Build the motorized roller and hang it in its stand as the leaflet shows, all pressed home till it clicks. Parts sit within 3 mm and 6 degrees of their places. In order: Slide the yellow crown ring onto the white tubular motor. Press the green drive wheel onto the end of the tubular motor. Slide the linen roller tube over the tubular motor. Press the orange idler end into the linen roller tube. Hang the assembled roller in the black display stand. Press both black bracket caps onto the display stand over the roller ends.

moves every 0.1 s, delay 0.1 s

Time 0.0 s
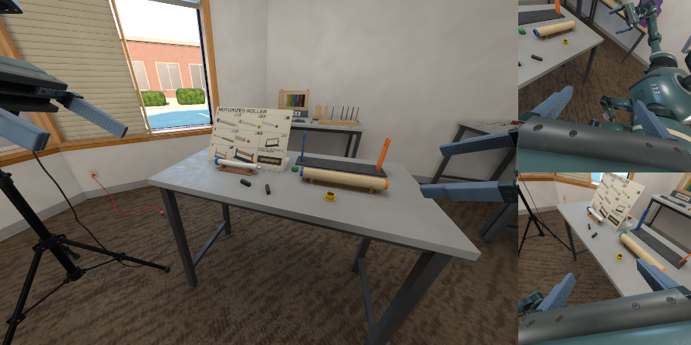C526 R573528313456551574570468564110e633542222 L446511300582558499510483402110e368520247

hold
R500499500 L500499500
R500495500e500495500 L500495500e500495500
R500490500e500489500 L500490500e500490500
R500485500e500484499 L500485500e500485500
R500481500e500482501 L500481500e500481500
R500476500e500480503 L500476500e501476499
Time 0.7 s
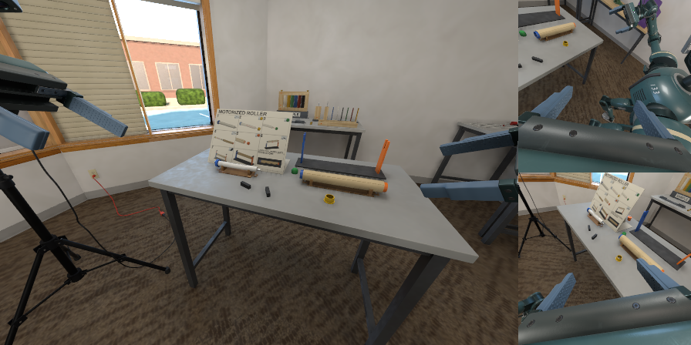C526 R573528313456551574570468564110e633542222 L446510300582558499510483402110e368520247

R500475500e500480504 L500475500e501475499
R500477500e500479502 L500477500e501476500
R500479500e500478500 L500479500e500479500
R500479500e500479500 L500479500e500480500
R500480500e500480500 L500480500e500481500
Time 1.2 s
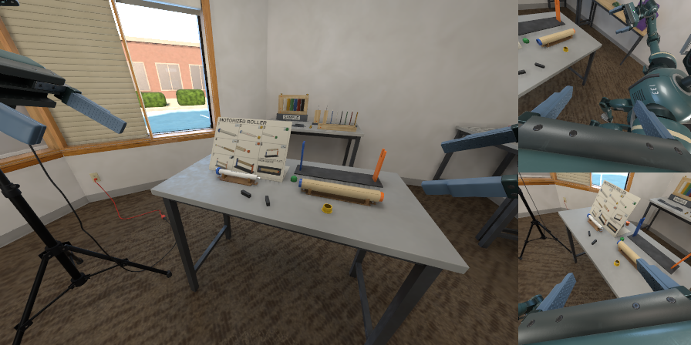C526 R573527313456551574570468564110e633542223 L446509300582558499510483402110e369518246

R500481500e500481500 L500482500e500481500
R500480500e500481500 L500481500e500480500
R500480500e500480500 L500480500e500480500
R500481500e500480499 L500480500e500481500
R500481500e500481500 L500481500e500481500
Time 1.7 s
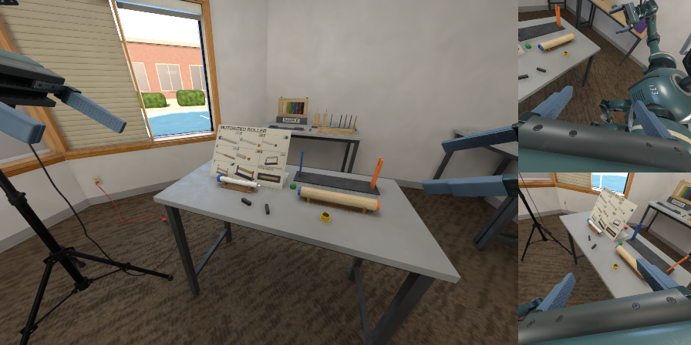C526 R573526313456551574570468564110e633542223 L446509300582558499510483402110e369518246

R500481500e500481500 L500481500e500481500
R500481500e500481500 L500481500e500481500
R500482500e500481499 L500482500e500482500
R500482500e500482500 L500482500e500482500
R500482500e500482500 L500482500e500482500
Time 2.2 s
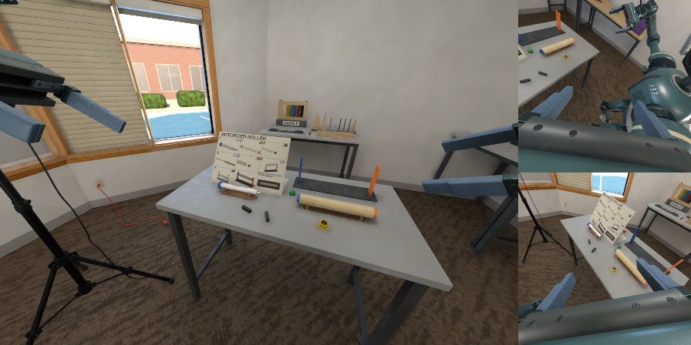C526 R573526313456551574570468564110e633542223 L445509300582558499510483402110e369518246

R500482500e500482499 L500482500e499482500
R500480500e500479499 L500480500e499480500
R500478500e500477500 L500478500e500478500
R500478500e500478500 L500479500e500479500
R500480500e500479500 L500480500e500480500
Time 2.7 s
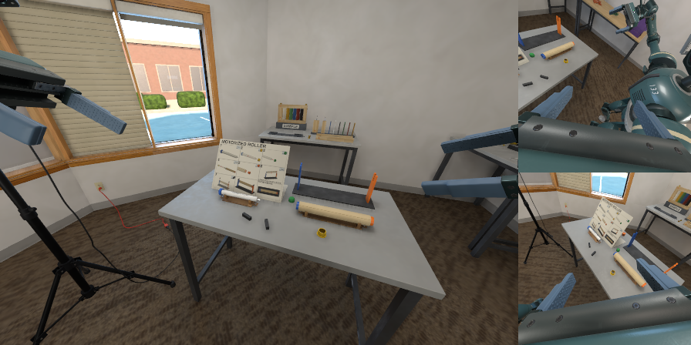C526 R573527313456551574570468564110e633542223 L445509300582558499510483402110e369518246

R500480500e500480500 L500479500e500480500
R500481500e500480499 L500481500e500481501
R500485500e500480496 L500485500e498485501
R500490500e500484494 L500490500e498491501
Re500491497
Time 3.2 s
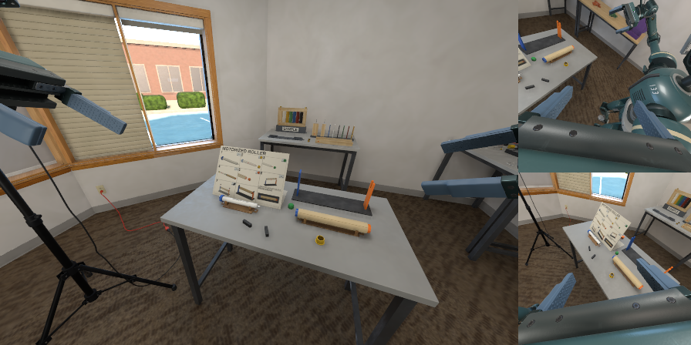C526 R573527313456551574570468564110e633542222 L445510300582558499510483402110e369519246

hold
hold
hold
hold
B501501499
B507504497
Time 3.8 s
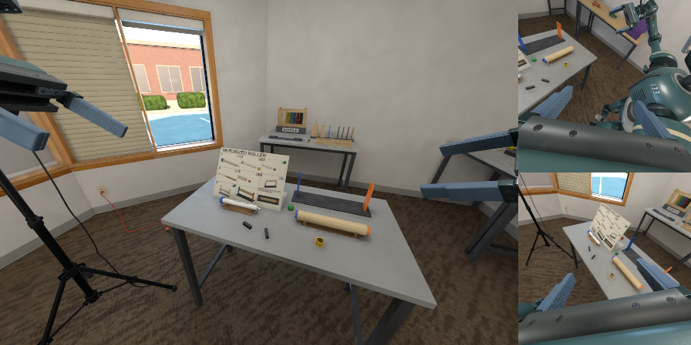C526 R573528313456551574570468564110e633542222 L445511300582558499510483402110e368520247

B517509494
B528515491
B537520487
B545524484
B551527482
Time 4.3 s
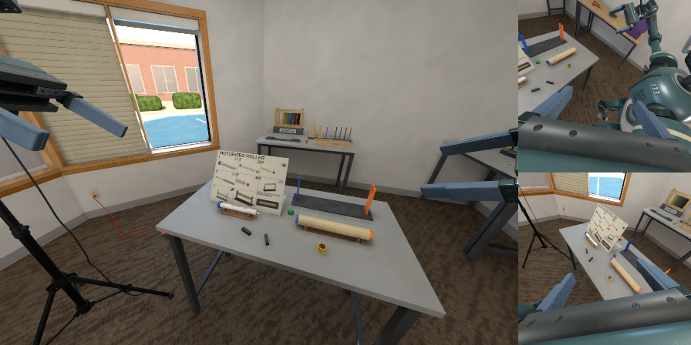C526 R573528313456551574570468563110e633542222 L445511300582558499510483402110e368520247

B556530480
B558531479
B560532479
B560531479
B557530480
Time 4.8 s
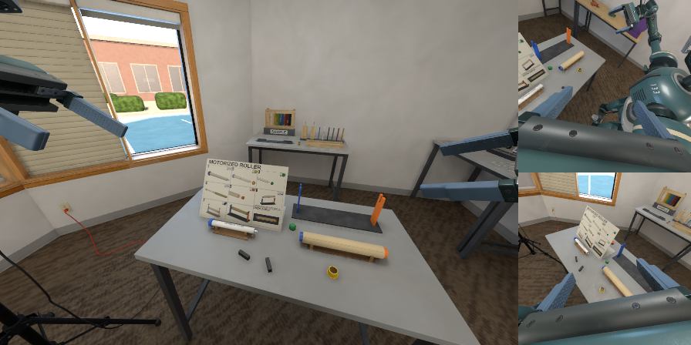C526 R573528313456551574570468564110e633542222 L445511300582558499510483402110e369520247

B553528481
B547525483
B540521485
B531517489
B521512492
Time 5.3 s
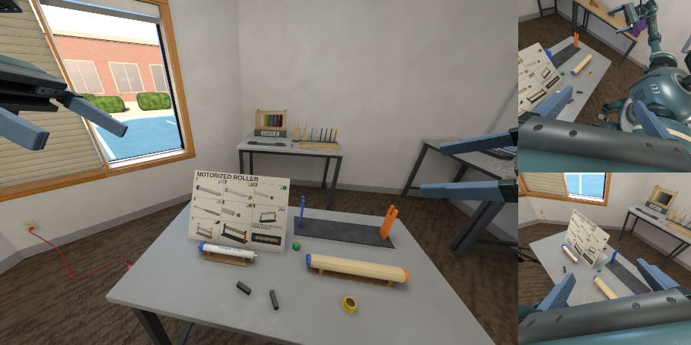C526 R573528313456552574570468564110e633542221 L445511300582557499510483402110e369520246

B511506496
hold
hold
hold
hold
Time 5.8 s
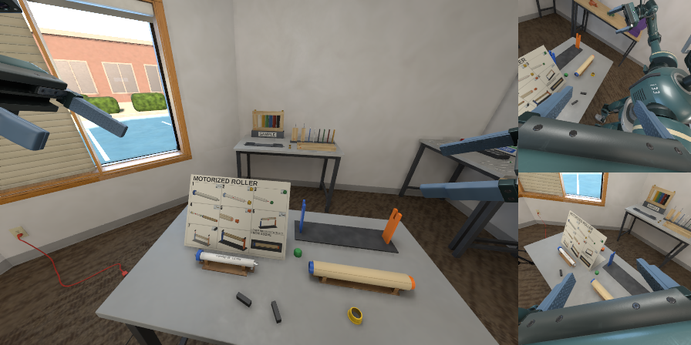C526 R573528313456551574570468564110e633542222 L445511300582558499510483402110e368520247

hold
R500507503499502500460 L500507502500500500460
R501516506497504501460 L500515505500500500460
R500531512494508501460 L500529510500500499460
R500543516491512502460 L500541514500500499460
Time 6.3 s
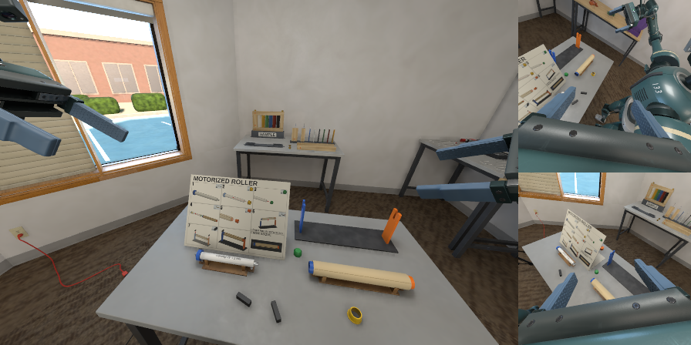C526 R573531314458552574572470562098e633542222 L445514301582558499510483402096e368522248

R501551518490514502500 L499548517500499498460
R501553517490514502500 L499550518500499498460
R500555514489514502500 L500550518500500499460
R500556511489515502500 L500551518500500501464
R500556506489516502500 L499551518500500502500
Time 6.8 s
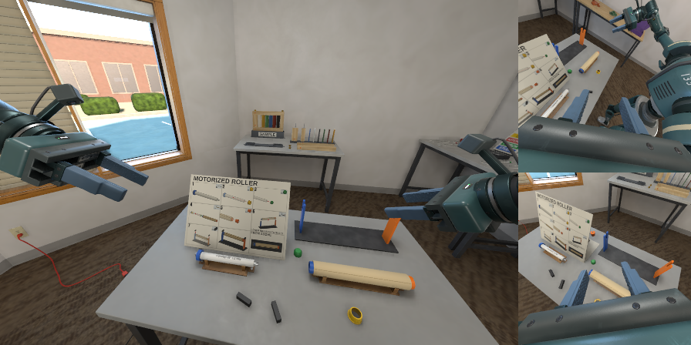C526 R573557323474564572586483547058e632548229 L445538310583555499510483402051e368551257

R499556503489516502500 L498551519500501503500
R498557499489516502500 L498551520501501505500
R497557495489515503500e495517511 L498552521502502508500
R497555490489515503500e495516509 L498551523503503510500
R497554487489515502500e494518509 L497550524503504512500
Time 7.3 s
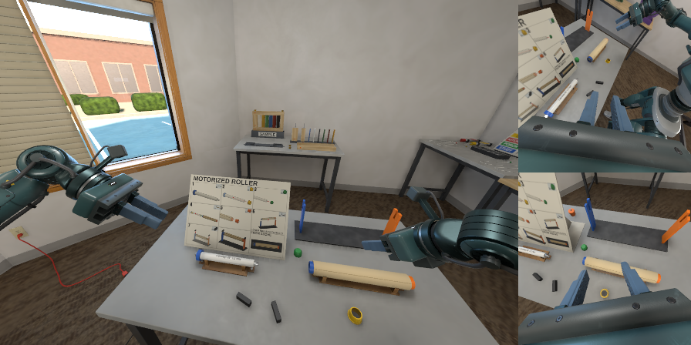C526 R572588324490577563597494523058e630557237 L444566320579561498509484402024e370562259

R495554483489515502500e493520508 L497549525503505514500
R494553480489515502500 L496547525503505517500
R495552479490514502500 L496543524504505518500
R495550480491512502500 L496538522504505518500
R496545485493510502500 L496535521504506518500
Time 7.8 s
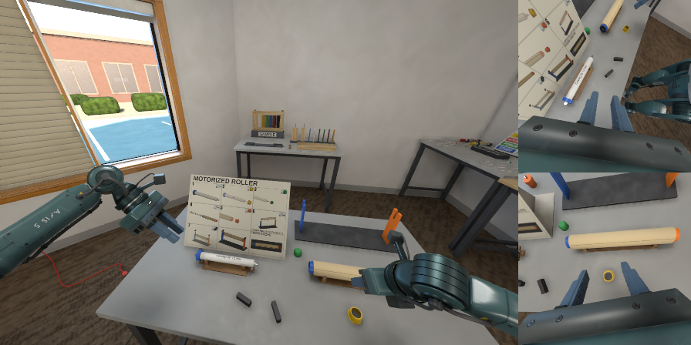C526 R570616315502588547600500496058e626568240 L442591333560580495503491400024e378570272

R497540490495507501500 L495534522504506518500
R498532496497504501500 L495534522504505518500
R499523500 L495533522504505518500
R501513502 L495532521504506518500
R501506501 L495531521504506517500
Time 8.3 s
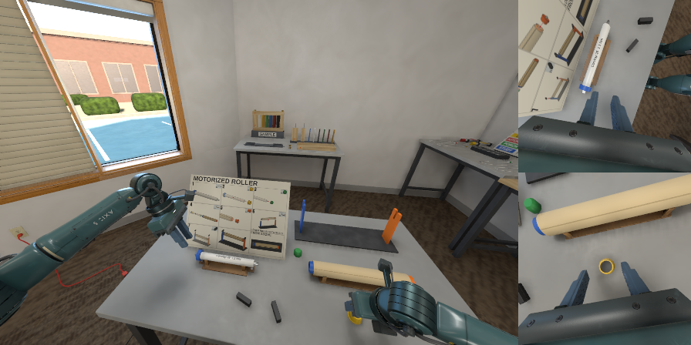C526 R569636311505592540599501485058e622576240 L440610345530595496495497400024e388574283

L496529519504505516500
R499500500 L496525517503504514500
L497518513502503510500
R500500500 L498512509502503507500
L499507505
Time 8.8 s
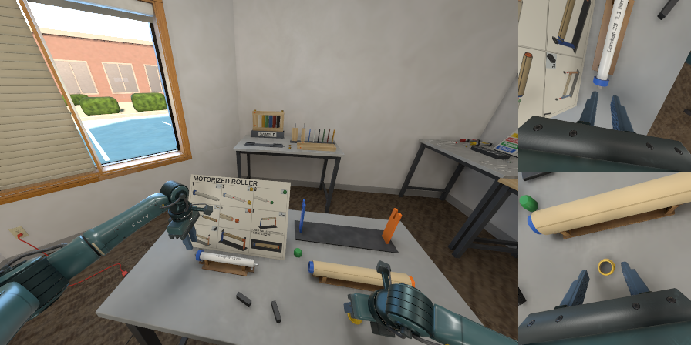C526 R569637311505592540599501485058e622577240 L437624354504600499486499401024e397577291

L500504503501500502500
hold
hold
hold
hold
hold
